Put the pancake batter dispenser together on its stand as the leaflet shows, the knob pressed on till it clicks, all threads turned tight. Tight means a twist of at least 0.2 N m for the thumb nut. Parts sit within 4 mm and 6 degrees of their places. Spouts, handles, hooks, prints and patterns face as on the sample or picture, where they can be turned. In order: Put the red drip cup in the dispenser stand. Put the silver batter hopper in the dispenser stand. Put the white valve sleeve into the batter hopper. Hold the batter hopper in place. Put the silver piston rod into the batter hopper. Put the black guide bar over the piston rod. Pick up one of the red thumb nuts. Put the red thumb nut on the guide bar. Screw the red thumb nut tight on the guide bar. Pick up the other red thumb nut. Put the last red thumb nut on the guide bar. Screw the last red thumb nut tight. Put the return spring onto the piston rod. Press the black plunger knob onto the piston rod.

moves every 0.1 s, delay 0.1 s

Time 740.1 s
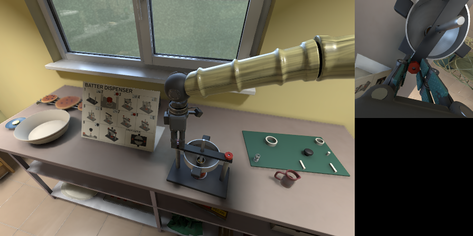C539 R496618360500600500494500400025e601520317

hold
R500500500500509500500e500500500
R500500500500525500500
R500500500500539500500e491483495
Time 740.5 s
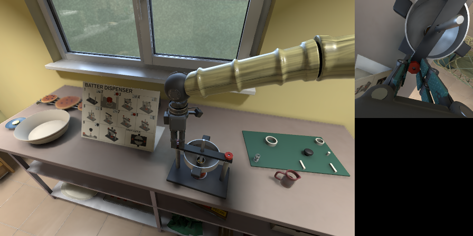C539 R496618360500600500483500401024e600518317

R500500500500548500500e488479493
R500500500500552500500e485477492
R500500500500553500500e483476492
R500500500500553500500
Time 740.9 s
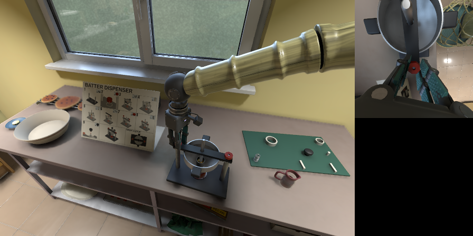C539 R496618360500600500421500438024e594508314

R500500500500554500500e479473490
R500500500500556500500
R500500500499557500500e474472488
R500500500499558500500e472473487
